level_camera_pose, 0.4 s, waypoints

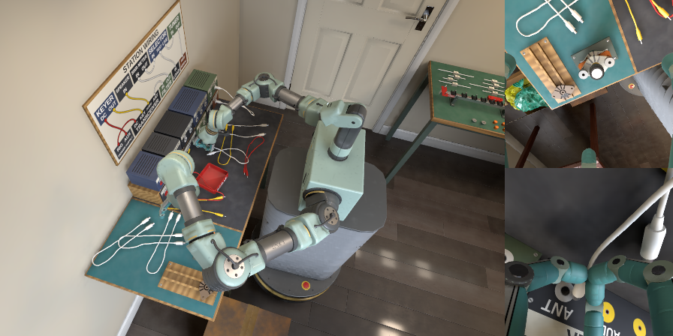R -186 1167 912, -38 92 12, -22 4 -98, 1, tips 0 -10 134, 8 3 131, -1 7 132. L -161 880 426, 0 100 0, 23 0 97, 142, tips 0 82 147, 71 -41 147, -71 -41 147. Base. Camera 1190, 4 83 56, 100 -5 0
R453792478462592512478504402001t500500500i500500500m500500500 L460720357500600500523500597142t500500500i500500500m500500500 B500500500

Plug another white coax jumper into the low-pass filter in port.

R450790479453587515477505403000t500509493i492497495m504491494
